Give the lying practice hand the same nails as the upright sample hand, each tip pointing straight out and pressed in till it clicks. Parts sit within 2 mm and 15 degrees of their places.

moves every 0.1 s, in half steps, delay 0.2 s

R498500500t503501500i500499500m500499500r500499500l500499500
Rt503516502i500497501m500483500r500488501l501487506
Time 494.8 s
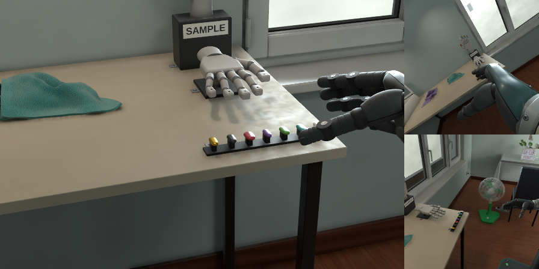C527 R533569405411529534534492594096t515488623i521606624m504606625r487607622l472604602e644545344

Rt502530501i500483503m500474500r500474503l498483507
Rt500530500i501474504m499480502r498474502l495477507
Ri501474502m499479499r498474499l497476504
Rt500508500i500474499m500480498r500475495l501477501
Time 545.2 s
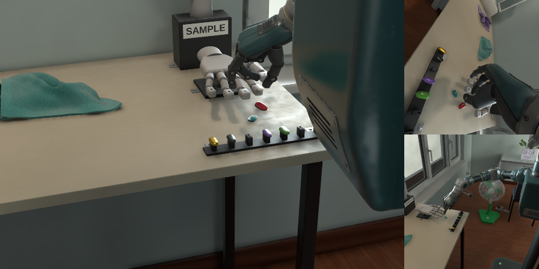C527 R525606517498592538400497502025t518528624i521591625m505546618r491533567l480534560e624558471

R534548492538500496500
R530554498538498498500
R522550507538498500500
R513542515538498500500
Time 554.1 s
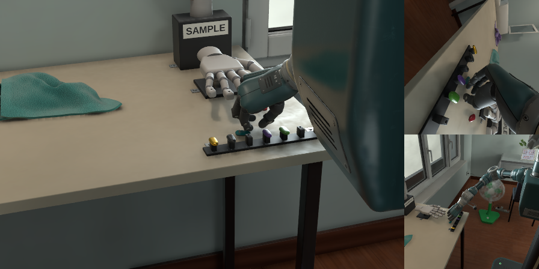C527 R522625511488582556402500479007t518528624i521554625m505546618r491533567l480534560e625556471

R497494488494500502500
R498490496492500508500
R492490502491500512500
R484490503491500516500
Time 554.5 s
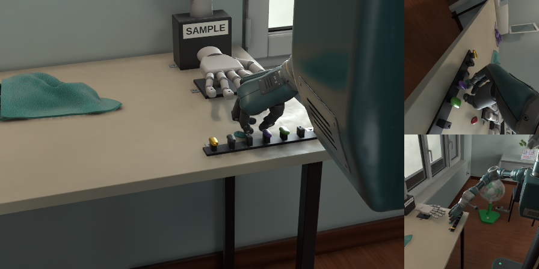C527 R522624508488584553402499480007t518528624i521554625m505546618r491533567l480534560e626556471

R478494499491500518500e490490506
R480500497491500516500e488490507
R486500497495500510500
hold
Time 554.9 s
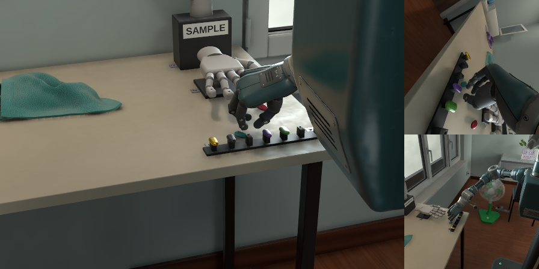C527 R519623509479586547403486480007t518528624i521554625m505546618r491533567l480534560e626554472

hold
hold
hold
hold
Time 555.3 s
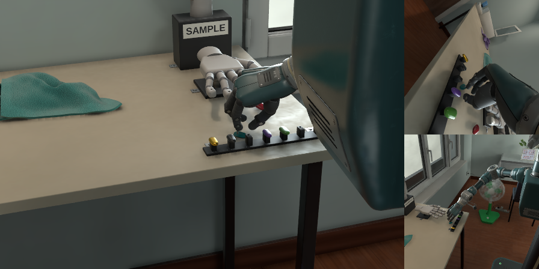C527 R518623509475586545404481481007t518528624i521554625m505546618r491533567l480534560e625554472

hold
R498500496
hold
hold
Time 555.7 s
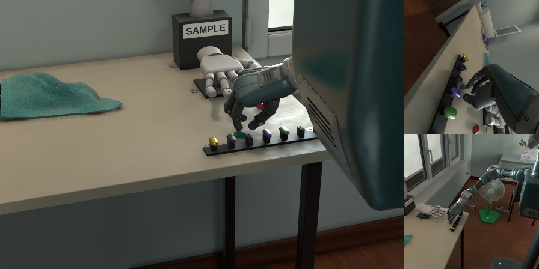C527 R518623509475586545404481481007t518528624i521554625m505546618r491533567l480534560e625554472

hold
R494498494496492496500
R494498494494484490500e471448521
R494494498495482488500
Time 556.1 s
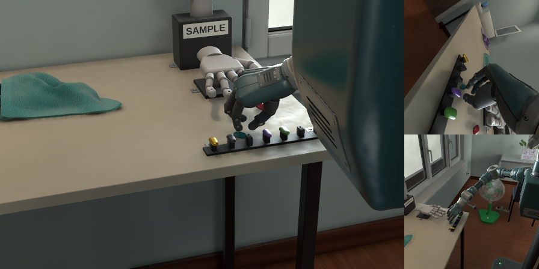C527 R517623508474586544404481480007t518528624i521554625m505546618r491533567l480534560e625554472

R491498488491478486500
R485496489489474485500
R485500489487472481500
R488502491489472481500
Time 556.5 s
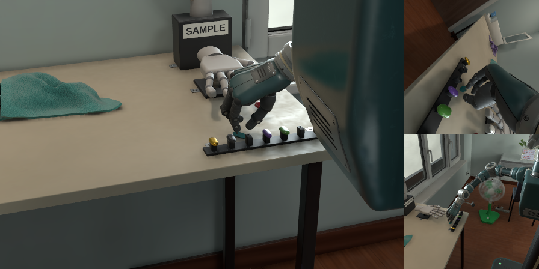C527 R516623508477590536406489467007t518528624i521554625m505546618r491533567l480534560e620548475

R492504492491476482500
R496504496491484486500
R498502498494490490500
hold
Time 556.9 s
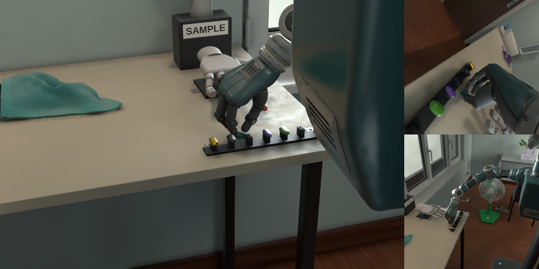C527 R514624506483596524413498450007t518528624i521554625m505546618r491533567l480534560e612552477

hold
hold
R498500498
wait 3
R498502500
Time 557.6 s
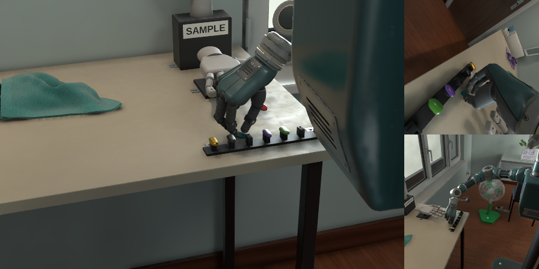C527 R514624506486596522415499448007t518528624i521554625m505546618r491533567l480534560e609552477

R498504500502500500500
R498504498
R500504498
R502502500496500504500
R504502502494500508500
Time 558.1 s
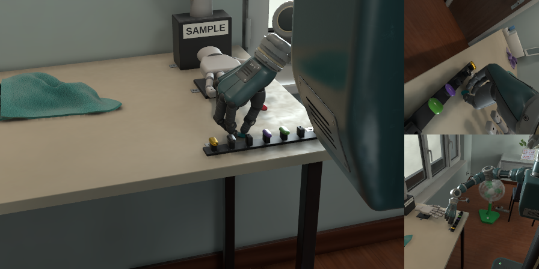C527 R514625506486596523415500448007t518528624i521554625m505546618r491533567l480534560e609553477

R502502502496500506500
R500500500498500502500t500500501
Rt500499501
Rt500498501
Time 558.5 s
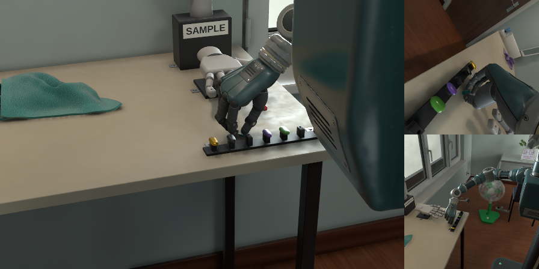C527 R514625507482596520415495448006t518529624i521554625m505546618r491533567l480534560e610555476

R500502498
Rt500497500
R502504500500494500500t499496500
R504504502498488502500t499494501
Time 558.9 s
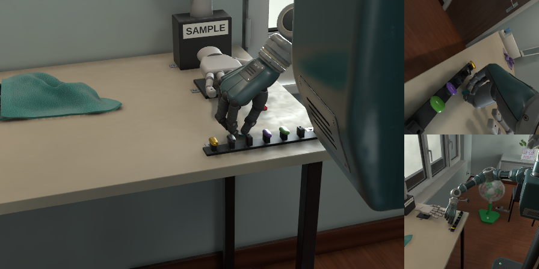C527 R514625506482596520415495448006t518529625i521554625m505546618r491533567l480534560e610555476

R506504504498484500500t499492501
R506504504500482498500t500493501
R502504502502486500500t501495501
Rt503498501
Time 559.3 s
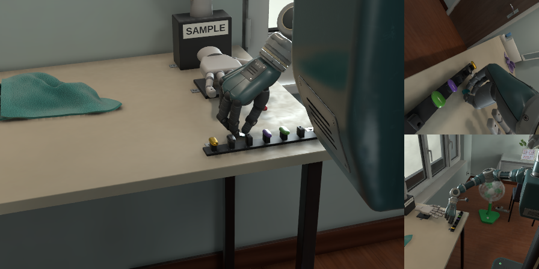C527 R515625507480596518419494442007t517528625i521554625m505546618r491533567l480534560e609557476

Rt503502501
Rt503504500
R500506498500502500500t503503500
R502504498500512500500t502502500
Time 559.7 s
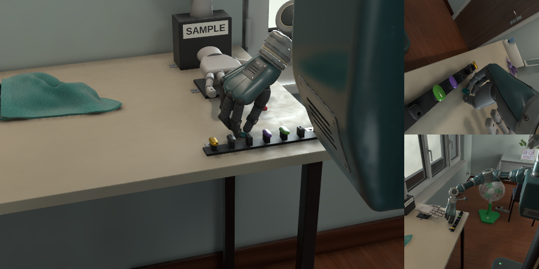C527 R515625507479596517423494437009t517526625i521554625m505546618r491533567l480534560e608557476

R504502498502520502500t502501500
R506502500500524502500t502498501e522490499
R508502502500524500500t502495501
R508502504500522500500t502492501
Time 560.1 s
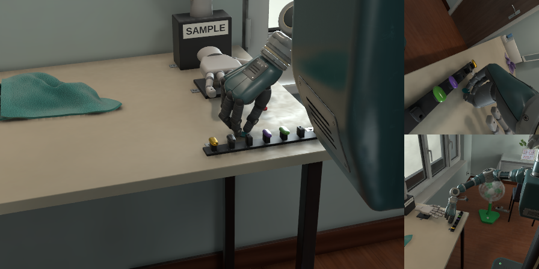C527 R516625508480596520418494443006t518529625i521554625m505546618r491533567l480534560e611557476

R508502504502520498500t501489501
R504498500506514494500t501488500
R496492494507510488500
R486488491511506481500t499498499
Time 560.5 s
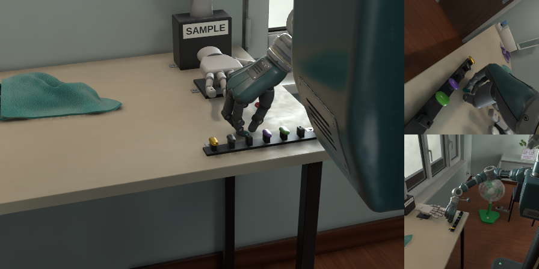C527 R518625509484596523410495457009t518526626i521554625m505546618r491533567l480534560e614553476

R482490491513502477500t499508499e455444516
R488494495509500486500t499510499
R496496498504500494500t500508499
hold
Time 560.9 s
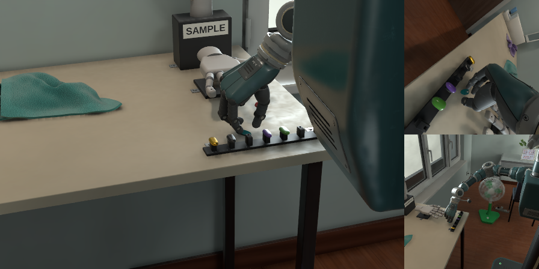C527 R516623508497595530408509462015t518520625i521554625m505546618r491533567l480534560e609544479

Rt500502500
R498500496
hold
Rt500497500i499492495
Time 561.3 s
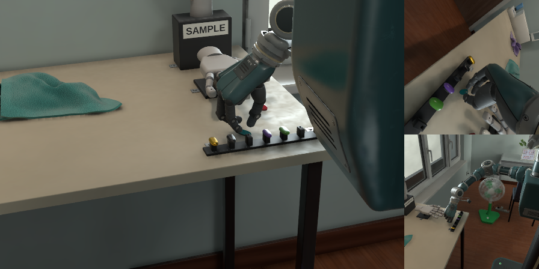C527 R516623508499595532408512462008t518528624i521554625m505546618r491533567l480534560e607542479

hold
Rt500497500i499493495
Ri500498498
hold
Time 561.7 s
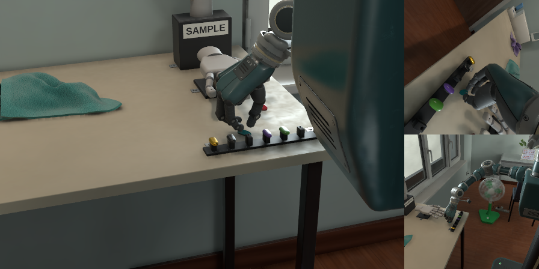C527 R516623508499595532408512462006t518526624i520548621m505546618r491533567l480534560e607542479

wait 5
R492506498495496486500
R486510497491490474500
R484510495491486474500
R492508494493488480500
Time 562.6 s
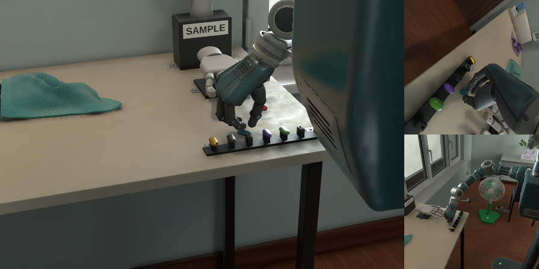C527 R516624508503595530409515461006t518525625i520545619m505546618r491533567l480534560e605542479

R498508494496492490500
R500506496498498496500
R500502498500500498500
hold
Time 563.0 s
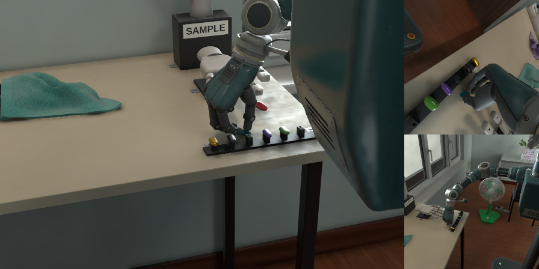C527 R514626507514596525416525452006t518525625i520546619m505546618r491533567l480534560e595543480

hold
hold
hold
hold
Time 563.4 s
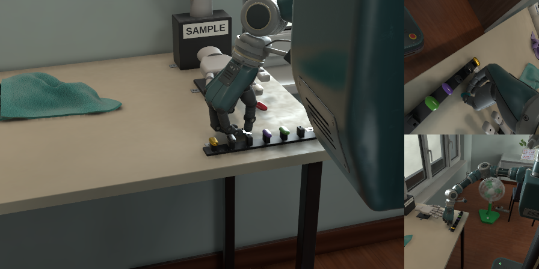C527 R514627507515596525416526452006t518525625i520546619m505546618r491533567l480534560e595543480

hold
hold
hold
R502500498496496504500
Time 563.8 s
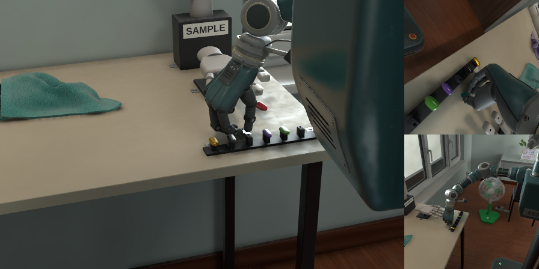C527 R514627507515596525416526452006t518525625i520546619m505546618r491533567l480534560e595543480

R504500500494492506500
R506502502492490508500
R504500502492490508500
R502500500496494504500
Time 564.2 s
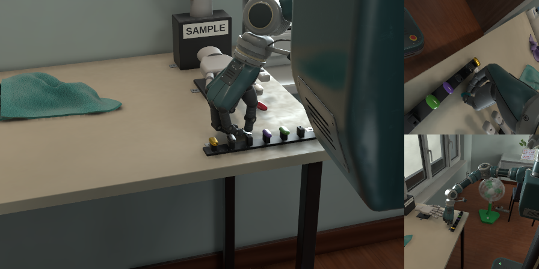C527 R515627507511597524417522449006t518525625i520546619m505546618r491533567l480534560e596545480

hold
hold
R500500498t499498500
R500500498500498502500t499497501
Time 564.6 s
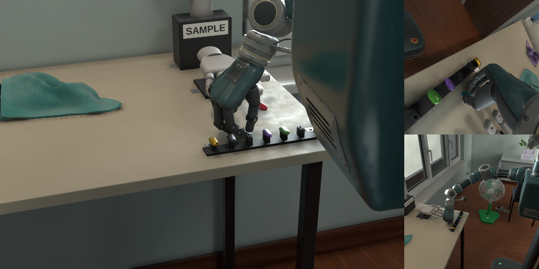C527 R515627508507598521419517444007t518524625i520546619m505546618r491533567l480534560e597548479

R500500498494496506500t499495501
R502498500490494508500t500501500
R504498502491494510500t501504499
R504500500491496510500t501507498
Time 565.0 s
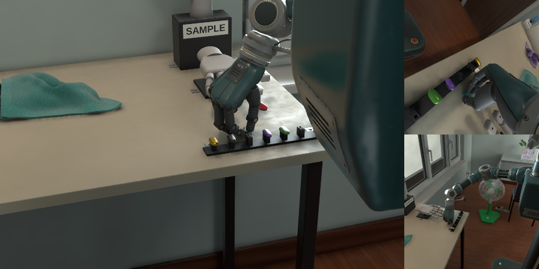C527 R515627508504598519419515443010t517521625i520546619m505546618r491533567l480534560e598549479

Rt502506499
R500502498
Rt502503501
R498502496498500500500t501501501
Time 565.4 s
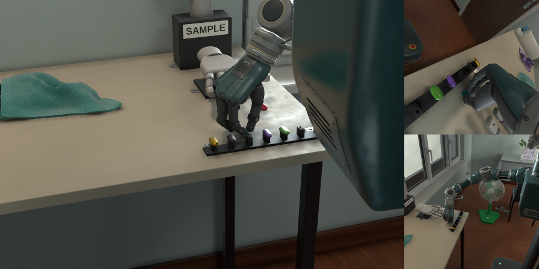C527 R516626508497599514421506440006t517525624i520546619m505546618r491533567l480534560e599552478

hold
Rt501498501
Rt500496501
Rt500493501
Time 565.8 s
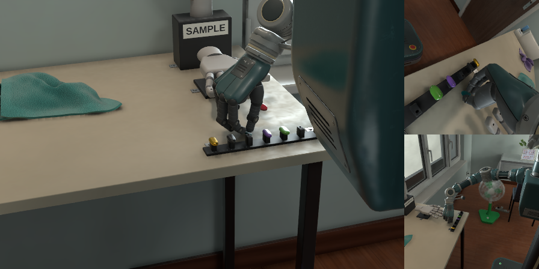C527 R516626508497599513421506439006t518525625i520546619m505546618r491533567l480534560e599552478

Rt500491500
Rt499490500
hold
Rt500497500
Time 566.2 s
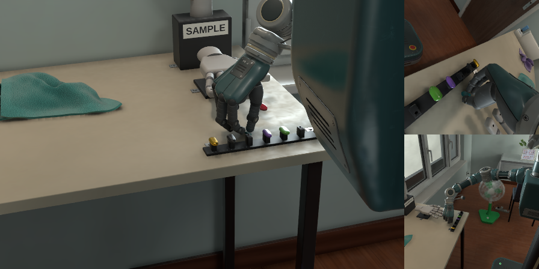C527 R515626508497599513421506439010t517521626i520546619m505546618r491533567l480534560e599552478

R502502498502500500500t500504500
R502498496506502494500t500509499
R500494492511504489500t501514499e494474506
R494494490513510487500t502512498e492466506
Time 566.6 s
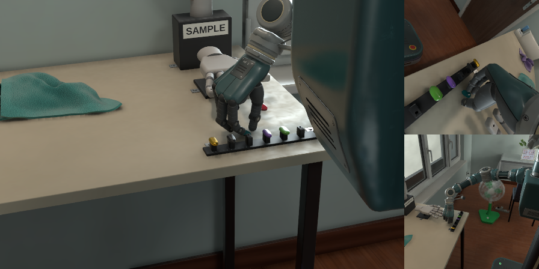C527 R516626508497599513421506439015t517516626i520546619m505546618r491533567l480534560e599552478

R492496492513514487500t501503499e490468505
R492500496511514489500t500497500e482476505
R494502498508510492500
R496502498504506496500
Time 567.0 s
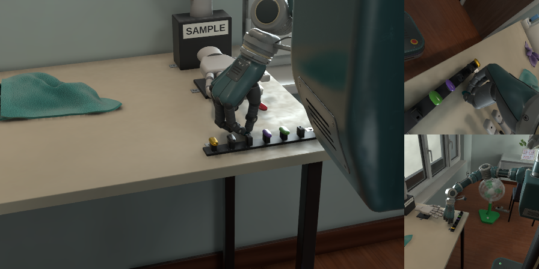C527 R516625507507597521418518446002t518529624i520546619m505546618r491533567l480534560e598546479

R498500498502502498500
Rt500499500
hold
R498500496500500498500
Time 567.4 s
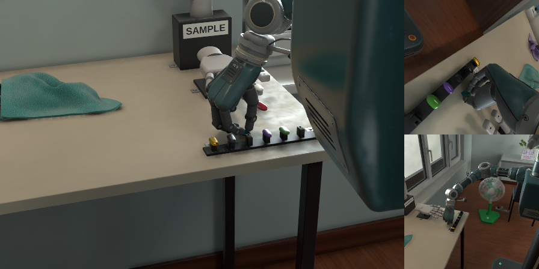C527 R515626507512596524416523451006t517525625i520546619m505546618r491533567l480534560e596543480

R496502496503506490500
R492504498507510484500
R492504498505508488500
R496504498502504496500
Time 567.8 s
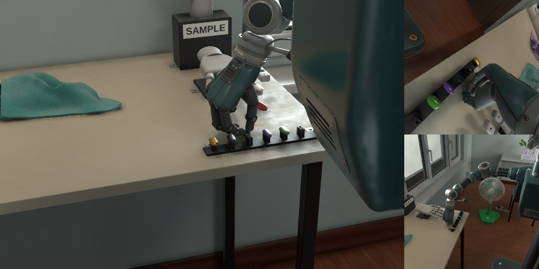C527 R515626507516596525416526452007t517525625i520546619m505546618r491533567l480534560e594542480

R502502500498500504500
R506500500496496506500
R506500502496494506500
R502500500496494504500
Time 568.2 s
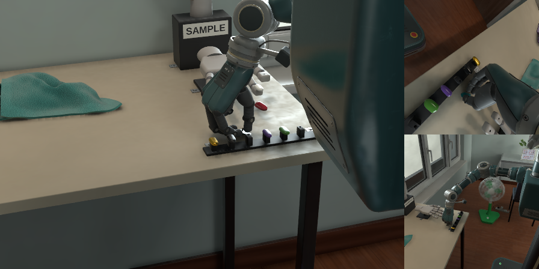C527 R514627507521594525416530456007t517524625i520546619m505546618r491533567l480534560e592541480

R500500498498496500500
R500498498500498500500
Rt501500499
hold
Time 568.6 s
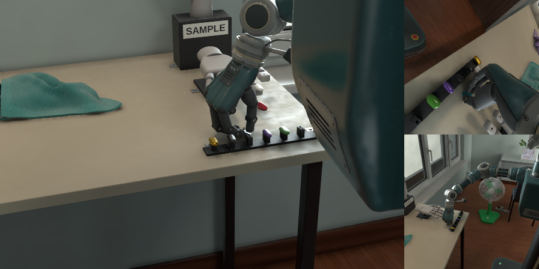C527 R515627508517596524417527452007t517524625i520546619m505546618r491533567l480534560e594543480

Rt501500500
Rt500500501
hold
R500500498502498500500
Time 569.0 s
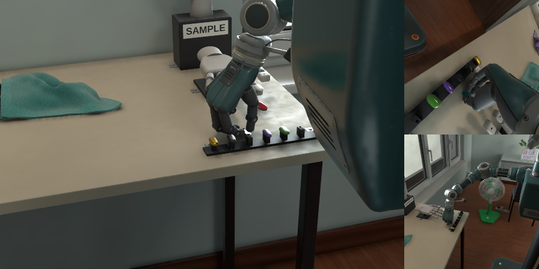C527 R515627508517596524417527451007t518525624i520546619m505546618r491533567l480534560e594543480

R502500500500496500500
R506496502492498508500
R508494504487500519500t499500499
R512494505483500525500
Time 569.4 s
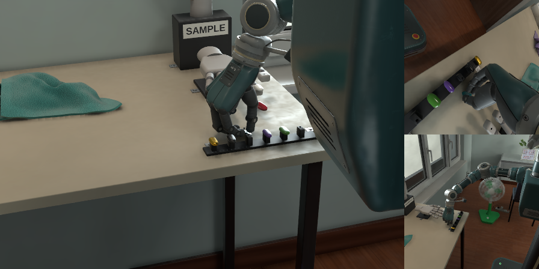C527 R515627508516596525417527450007t518525625i520546619m505546618r491533567l480534560e594544480

R510492507483500525500
R506494504489500517500
hold
hold
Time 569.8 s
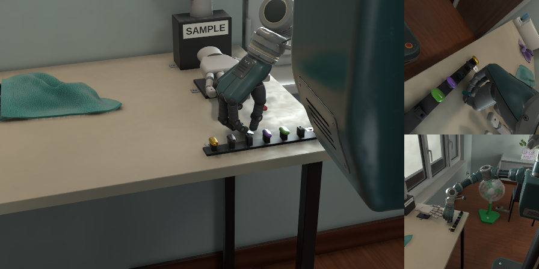C527 R517626509500599514415507448006t517525624i520546619m505546618r491533567l480534560e602550478

hold
hold
R506488498500498500500e502490502
R512474497498496502500
